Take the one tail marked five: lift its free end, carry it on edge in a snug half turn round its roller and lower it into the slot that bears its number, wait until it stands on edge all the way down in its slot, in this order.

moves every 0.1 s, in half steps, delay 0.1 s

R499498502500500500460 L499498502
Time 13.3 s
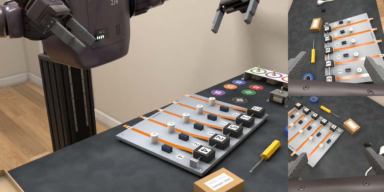C523 R469545431572568489497488401110e355534459 L562551497461565435440536571110e560527610

R502502505506504501460
R506506511515510500460
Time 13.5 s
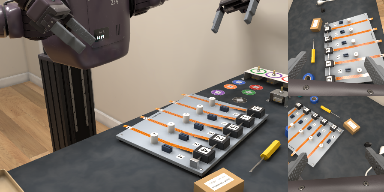C523 R469545431572568489497488401110e355534459 L562551497461565435440536571110e560527610

R517512521531520499460
R531522534552532502460
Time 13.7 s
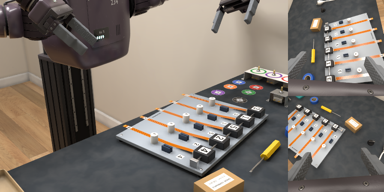C523 R470546432572569491491497400086e356534458 L562551497461565435440536571110e560527610

R542532543568544505460
R549540551580554508460
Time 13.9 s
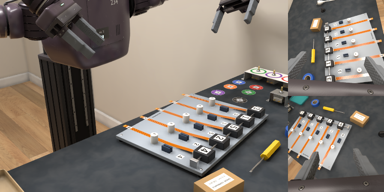C523 R474549436570571497477519404057e358534454 L562551497462565435440536571110e560527610

R552546554585560512471
R554548555584560518500
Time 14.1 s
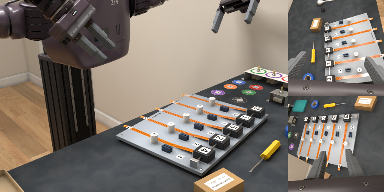C523 R480554442568573505457545422028e363534447 L562551497461565435440536571110e560527610

R554552555582562522500
R554556555581564526500
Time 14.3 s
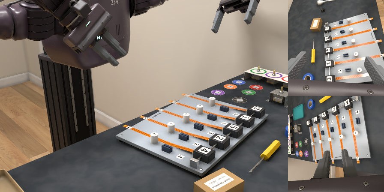C523 R486560448564575514438562451021e370535439 L562551497461565435440536571110e560527610

R551562558579564529500
R547564561577564535500
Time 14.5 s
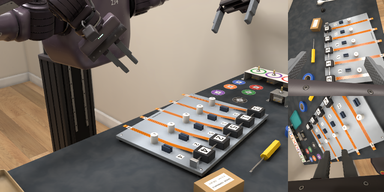C523 R491565452562576520427565478021e378538432 L562551497461565435440536571110e560527610

R540566562575564538500
R535566564573564542500e567530469
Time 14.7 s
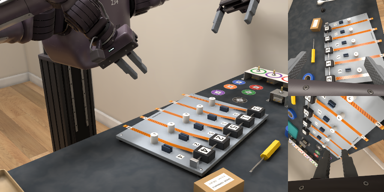C523 R498574460556577531417551524021e387541427 L562551497461565435440536571110e560527610

R528566563569564547500e563534478
R521564565565564549500
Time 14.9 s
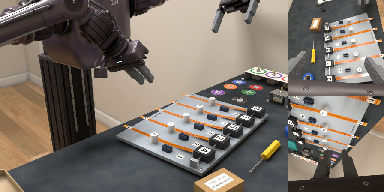C523 R502582467552576539420526555021e394545423 L562551497461565435440536571110e560527610

R512564565565564556500
R507560562561562558500 L497500501
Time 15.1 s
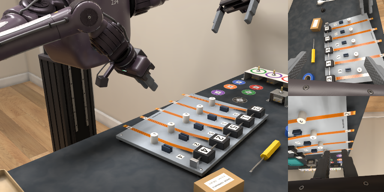C523 R504589475546576546434495575021e400549422 L562551497461565435440536571110e560527611

R502556558558560561500
R499552555556560565500
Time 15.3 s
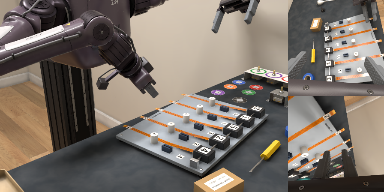C523 R505596481541574553458463583021e406554421 L562551497461565435440536571110e560527611

R498546548551558567500
R497542540544552564500e529532504
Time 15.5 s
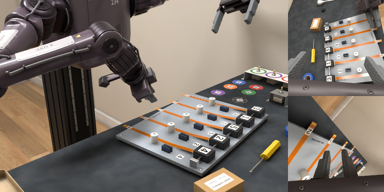C523 R505600486536573559481444581021e410559421 L562551497461565435440536571110e560527611

R498536530536542556500
R500526520528534545500
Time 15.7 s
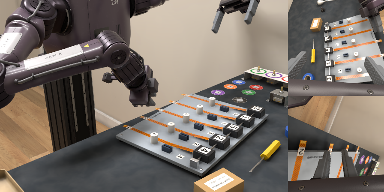C523 R505606491529570565519429568021e413563422 L562551497461565435440536571110e560527611

R499518513518524532500
R499512508512514521500
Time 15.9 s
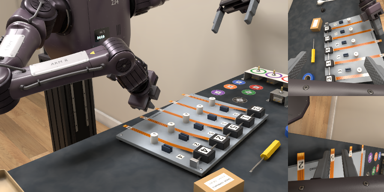C523 R505609493526568569538427558021e415566422 L562551497461565435440536571110e560527611

R499506502506508511500
hold
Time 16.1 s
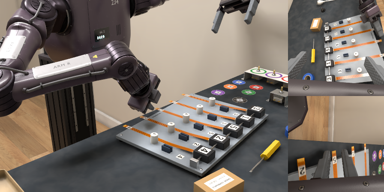C523 R505610493525567570544428554021e416567423 L562551497461565435440536571110e560527611

R497498501
hold
hold
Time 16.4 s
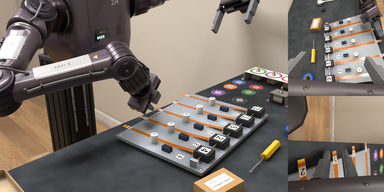C523 R505610494525567570546428553021e417567423 L562551497461565435440536571110e560527611

hold
hold
R497498501
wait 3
R499502502
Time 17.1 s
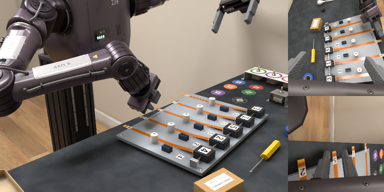C523 R505610494525567570546428553021e417567423 L562551497461565435440536571110e560527611

R502506505
R505510509
